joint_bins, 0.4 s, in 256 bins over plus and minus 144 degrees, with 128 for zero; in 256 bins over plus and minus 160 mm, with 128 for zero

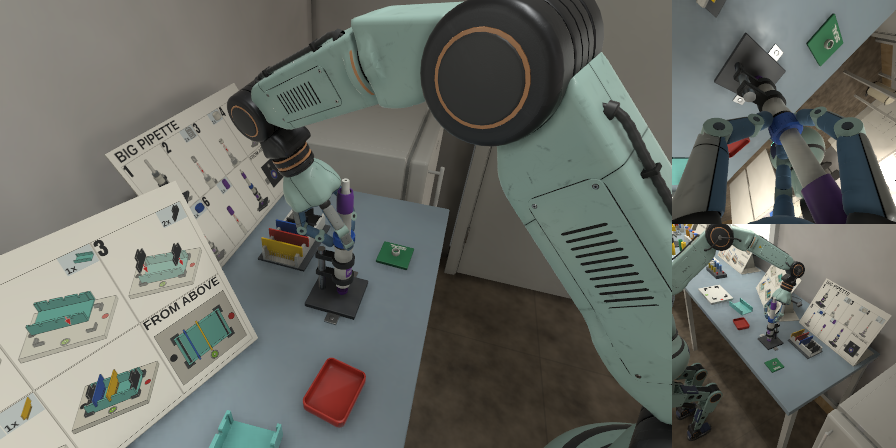R joints 27 28 79 -11 85 146, 379 -267 152, -45 -8 -89, -87 -16 46, 34, tips 0 -23 145, 22 11 146, -23 12 146. Torso joints 160. Camera 246 235 574, 22 -77 -61, -96 -28 1

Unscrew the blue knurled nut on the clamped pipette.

123 118 144 116 110 103 34 128 128 128 128 128 128 128 128 128 128
